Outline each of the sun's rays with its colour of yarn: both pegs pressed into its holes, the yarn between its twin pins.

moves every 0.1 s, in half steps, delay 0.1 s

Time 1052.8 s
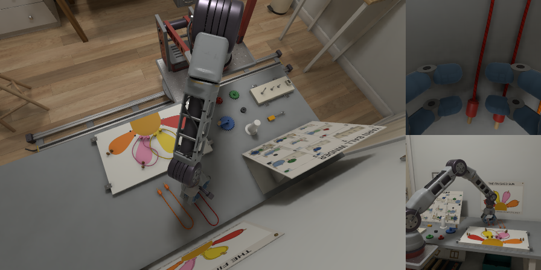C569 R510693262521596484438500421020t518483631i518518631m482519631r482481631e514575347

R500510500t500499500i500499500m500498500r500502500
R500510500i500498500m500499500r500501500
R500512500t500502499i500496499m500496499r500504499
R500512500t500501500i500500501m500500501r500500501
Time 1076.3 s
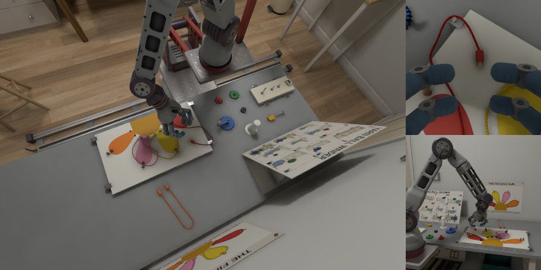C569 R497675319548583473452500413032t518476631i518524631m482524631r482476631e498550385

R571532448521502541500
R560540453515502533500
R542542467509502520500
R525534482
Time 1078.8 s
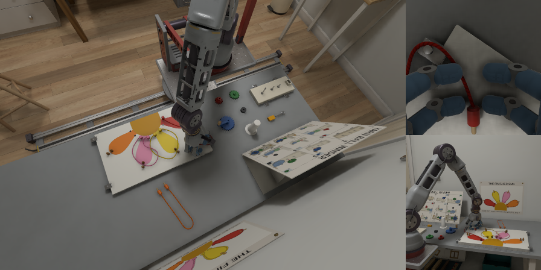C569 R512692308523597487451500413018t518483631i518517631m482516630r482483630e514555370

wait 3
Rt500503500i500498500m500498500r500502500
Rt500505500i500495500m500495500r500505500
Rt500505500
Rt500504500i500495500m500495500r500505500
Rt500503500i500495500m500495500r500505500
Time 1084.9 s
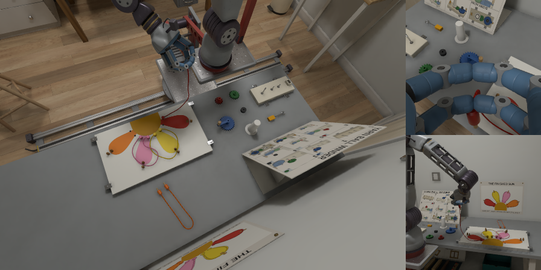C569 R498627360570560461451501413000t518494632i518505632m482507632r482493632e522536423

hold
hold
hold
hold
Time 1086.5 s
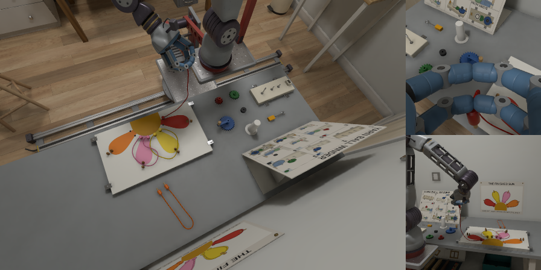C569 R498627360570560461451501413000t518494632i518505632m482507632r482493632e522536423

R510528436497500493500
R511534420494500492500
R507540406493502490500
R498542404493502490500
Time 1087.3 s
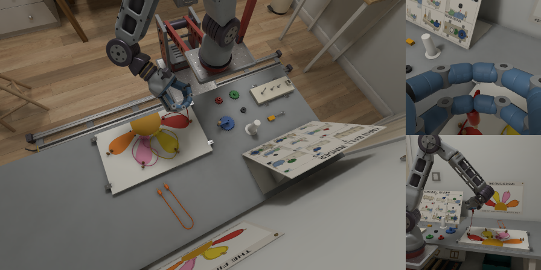C569 R497642327577548458451501413000t518494632i518505632m482507632r482493632e501543401

R484594466493502490500
R492600488493502490500
R495598509493502490500
R489586518493500490500
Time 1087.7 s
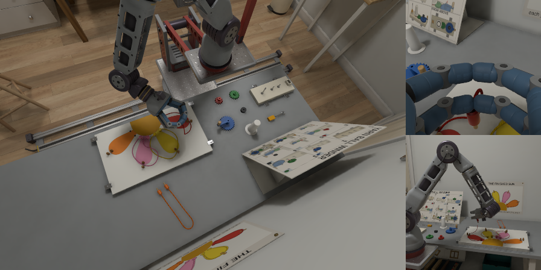C569 R494661321580540455451500413000t518494632i518505632m482507632r482493632e485555386

R463562526494500492500
R437538527496500491500
R428524525497500493500
R433524522497500495500
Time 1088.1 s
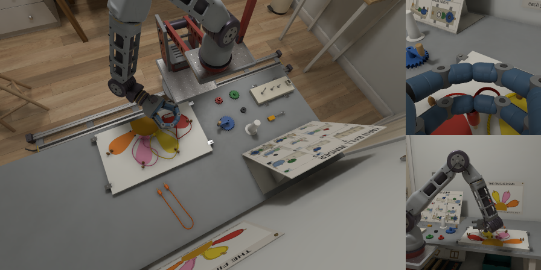C569 R486672326582532453451500413000t518494632i518505632m482507632r482493632e472567382

R448524515
R465522510
R482514504
hold
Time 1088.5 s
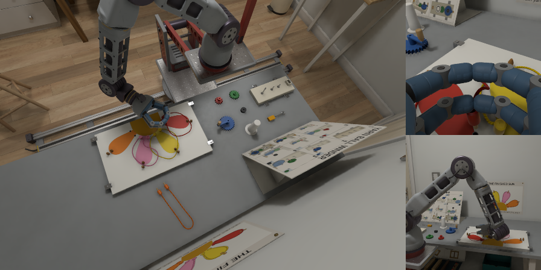C569 R476676329583530453451500413000t518494632i518505632m482507632r482493632e463574383

hold
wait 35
R500502500
R503506501
R503512501
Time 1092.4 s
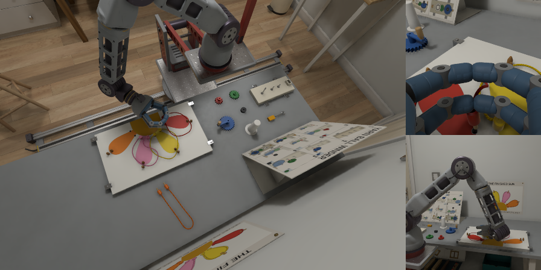C569 R476677329583530453451500413000t518494632i518505632m482507632r482493632e462574383

R503512501
R500512500
R500510500
R500510500
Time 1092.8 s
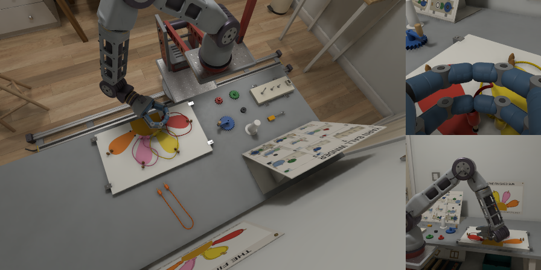C569 R476679329583530453451500413000t518494632i518505632m482507632r482493632e461576383

R496504502
R492502502
R489500501
R489502501
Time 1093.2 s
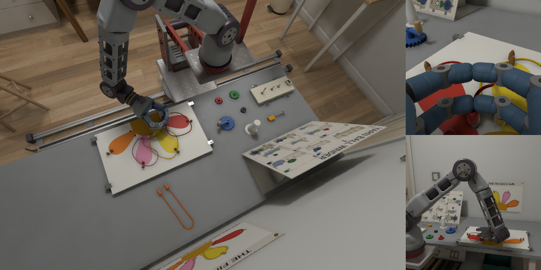C569 R476680329583530453451500413000t518494632i518505632m482507632r482493632e460577382

hold
R497506499
R499508498
R499510498
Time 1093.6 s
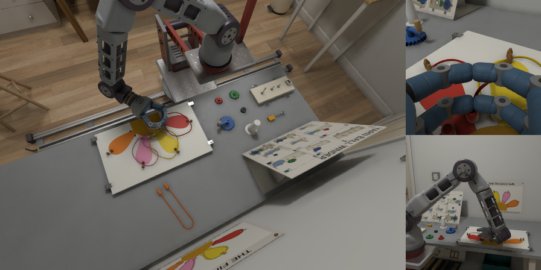C569 R474680330583530453451500413000t518494632i518505632m482507632r482493632e460577383

R500510500
R500512500
R500514500
R500516500
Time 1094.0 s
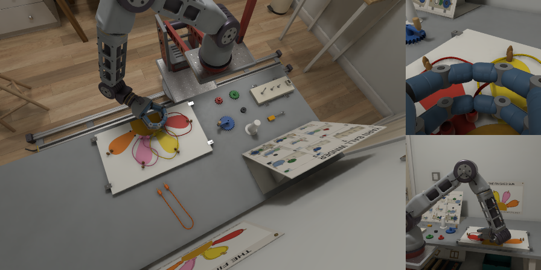C569 R474682330583530453451500413000t518494632i518505632m482507632r482493632e459578382

R502514499
R502516499
hold
hold
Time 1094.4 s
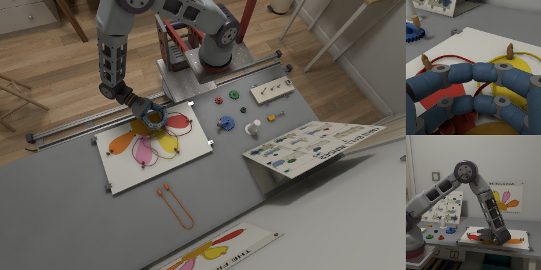C569 R474683330583531453451500413000t518494632i518505632m482506632r482493632e459579382

R500508500
R500502500
R500498500
R500496500
hold
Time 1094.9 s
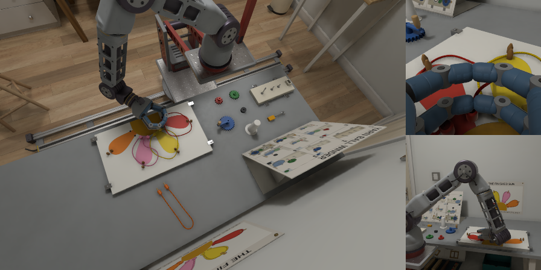C569 R474682330583531453451500413000t518494632i518505632m482507632r482494632e459578382

hold
hold
hold
hold
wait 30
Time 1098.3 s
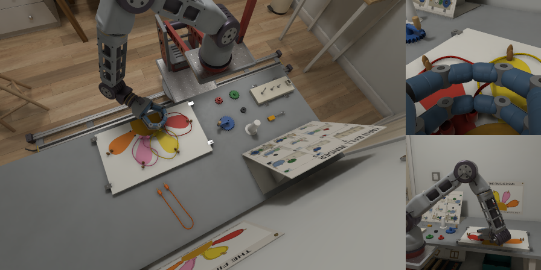C569 R474682330583530453451500413000t518494632i518505632m482507632r482494632e459579382

hold
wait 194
Rt500501497i500496496m500496496r500504496
Rt500490500i500509498m500508498r500492498
R501498497501500502500t500483499i500518499m500516499r500483499
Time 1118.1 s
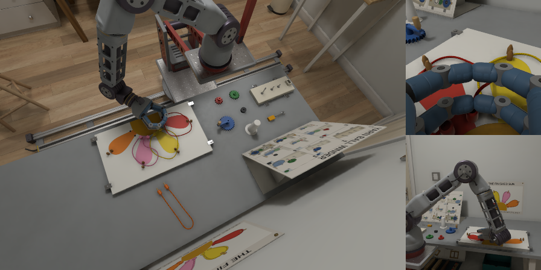C569 R474682330583530453451500413000t518494631i518505632m482507632r482494632e459578382

R505486482504502509500t500484500i500518500m500517499r500483499
R508472461510502517500r500487501
R515462433515502528500m500506500r500495500
R520460409521504536500m500502500
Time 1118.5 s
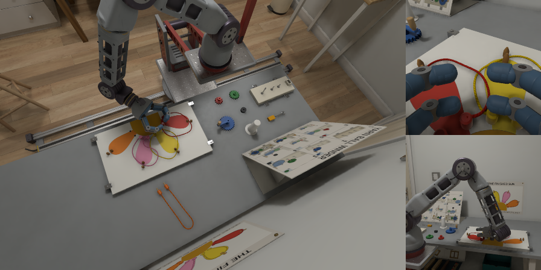C569 R475679326581537453450500413029t518477631i518522631m482522630r482477630e463574382

R522466395524504542500
R521476389524504542500
R521486384524504542500
R523494383526506541500
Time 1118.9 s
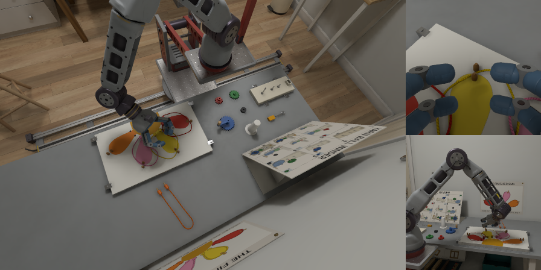C569 R478674306566564460448500414032t518476631i518524631m482524630r482476630e481563376

R523504383526506541500
R522514386526506541500
R520524387526506541500
R520532391525506539500
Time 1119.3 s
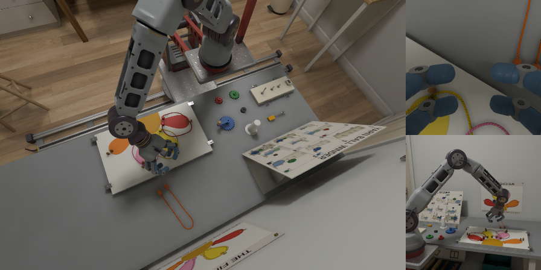C569 R482675283543586473446500416032t518476631i518524631m482524630r482476630e494564365

R517550404519504531500
R514564421511502519500
R506564446504502509500
R504548470
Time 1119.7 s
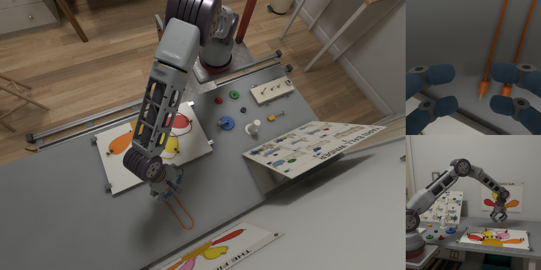C569 R485685263523596485444500417032t518476631i518524631m482524630r482476630e501577349

R501524488
R501510497500500500500
hold
hold
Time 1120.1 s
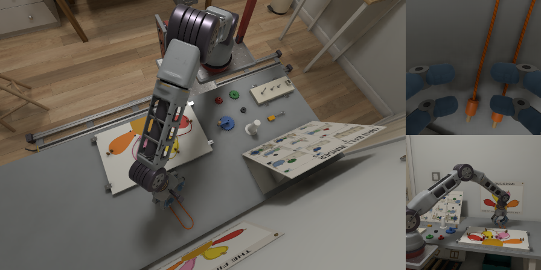C569 R485691259521597485444500417032t518476631i518524631m482524630r482476630e501582345

R500500500t500503500i500498500m500499500r500501500
R500504500500504500500t500506500i500495500m500495500r500505500
R499508498500508500500
R497510499500510500500i500495500m500495500r500505500
R497510499500508500500t500502500m500496500r500504500
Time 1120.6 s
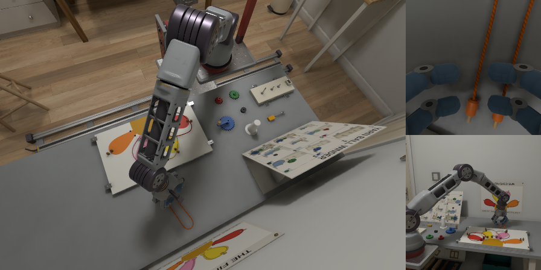C569 R485692259521597485441500419024t518481631i518520631m482521630r482479630e501583345

R498510501t500498499i500498499m500498499r500502499
R500512500500502500500t500501498i500495497m500495498r500505498
R500512500t500501500i500499500m500499500r500501500
R500512500t500501500i500498500m500499500r500501500
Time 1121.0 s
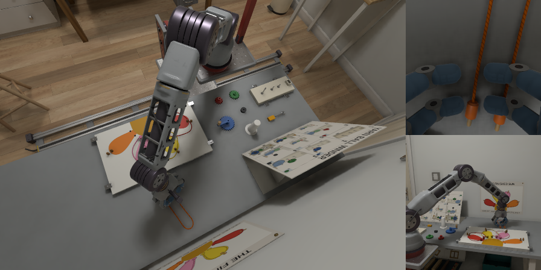C569 R485694259520597484438500421020t518481630i518517630m482517630r482483630e500583345

R500510500t500503499i500496499m500496499r500504499
R500510500t500500501i500500501m500500501r500500501
R500508500t500500501i500502501m500501501r500498501
R500508500
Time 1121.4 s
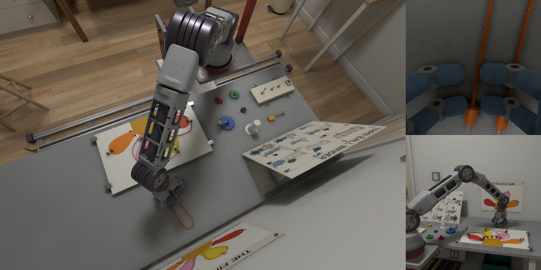C569 R485696259520597484438500421014t518484629i518514629m482514629r482486629e500584344

R500506500
R500500500
Rr500499501
Rm500502501
Rm500501501
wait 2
Rt500501500
Rt500504500i500496500m500496500r500503500
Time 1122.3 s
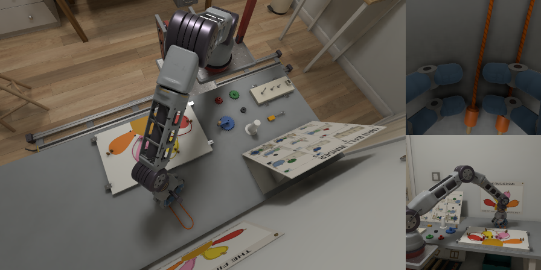C569 R485697259520597484438500421018t518483631i518517630m482517630r482483630e500585344

Rt500505500i500495500m500495500r500505500
Rt500505500
Rt500504500i500495500m500495500r500505500
Rt500503500i500495500m500495500r500505500
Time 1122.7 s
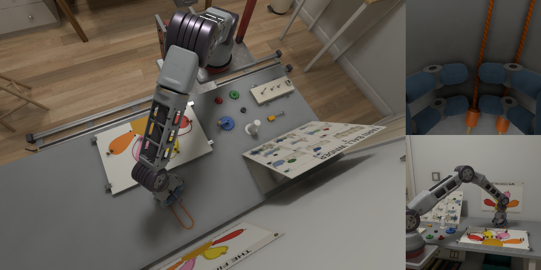C569 R485697259520597484438500421008t518488631i518512630m482512630r482487630e500585344

Rt500503500i500495500m500495500r500505500
Rt500504500i500495500m500495500r500505500
Rt500504500i500495500m500495500r500505500
Rt500504500i500495500m500495500r500505500
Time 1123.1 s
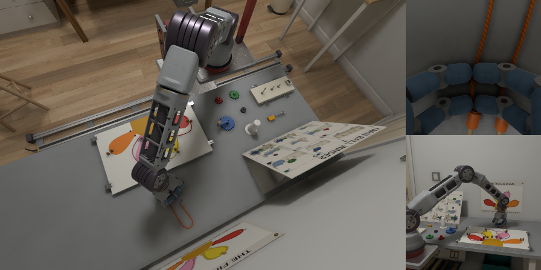C569 R485697259520597484438500421000t518492631i518507631m482508631r482491631e500585344

Rt500505500i500495500m500494500r500501500
R500498500t500505499i500494499m500499499r500501499
R502490499t500506499
R500480500499502498500t500502497i500495496m500496497r500505497
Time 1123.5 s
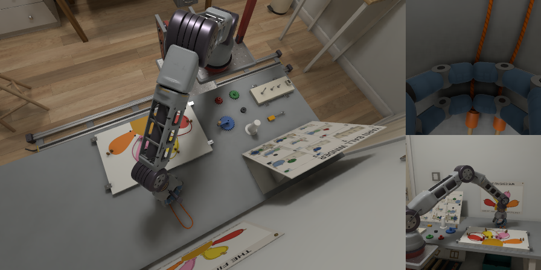C569 R485696259520597484438500421000t518494633i518506633m482507632r482491632e500585344

R500470500497508497500t500505496i500492494m500492496r500508496
R497458499495514494500t500507494i500489492m500489494r500511494
R495442498490520489500i500489493m500489494
R491430500488524488500
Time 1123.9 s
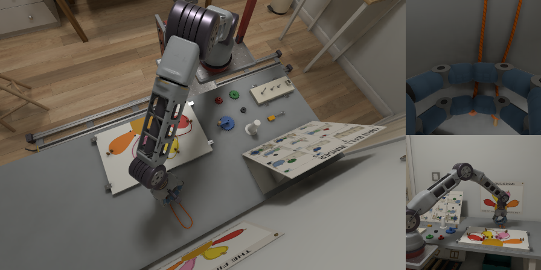C569 R485689259522595480433500426000t518495631i518505632m482506631r482492631e500581346

R489424501488528488500
R490424498488528488500
R490428498488526488500
R491442500490520492500
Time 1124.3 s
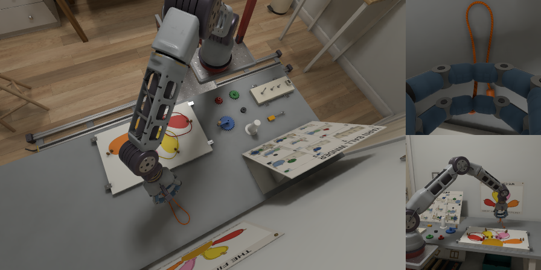C569 R483674258525591467420500440000t518495631i518505632m482506631r482492631e500572354

R493458499491514495500
R496478500495508498500
R498492501
R500498500
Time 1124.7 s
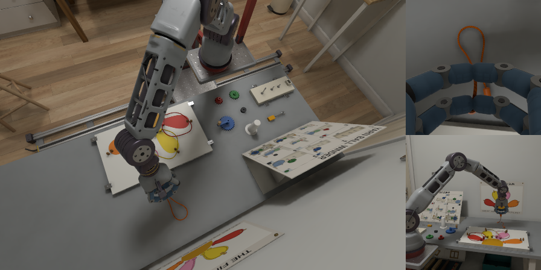C569 R482667258524588460415500447000t518495631i518505632m482506631r482492631e501567359

hold
hold
R500496500499502498500
R500478500497508497500
R497454499491516495500
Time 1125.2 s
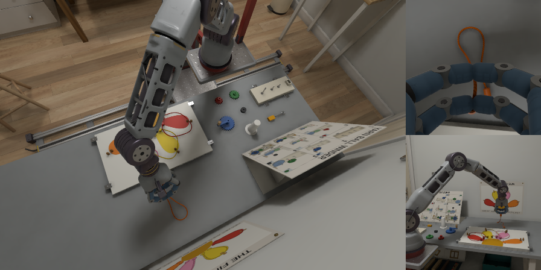C569 R482666258524588459414500448000t518495631i518505632m482506631r482492631e501566360

R494422501483526492500
R492408502481532491500
R495430503486524493500
hold
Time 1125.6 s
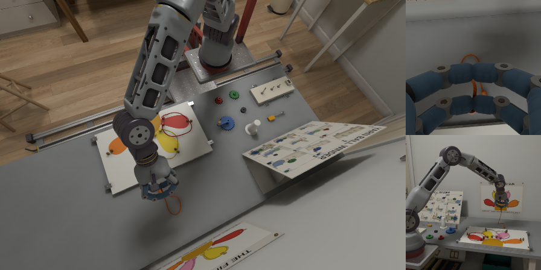C569 R480650257520582446406499465000t518495631i518505632m482506631r482492631e503559368

hold
hold
hold
hold
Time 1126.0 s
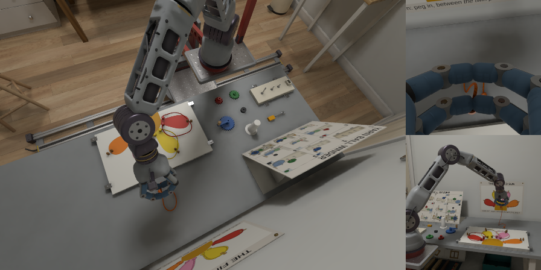C569 R480649257520581445406500466000t518495631i518505632m482506631r482492631e504557370

R498492501497504499500
R492454502490516498500
R486412502480530496500
R485386505476538496500
